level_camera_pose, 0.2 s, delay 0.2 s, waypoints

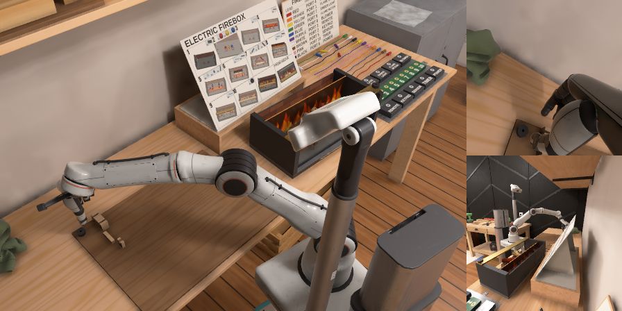R -491 1103 915, 1 100 -1, -56 1 83, 24, tips 22 35 176, 22 98 178, 9 62 106, -14 57 94, -30 55 85. Base. Camera 1199, 0 68 73, 100 0 0
R377776479501600499444501583024t500500500i500500500m500500500r500500500l500500500 B500500500

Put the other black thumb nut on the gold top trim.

R374785477500600499444501583024 B500501500
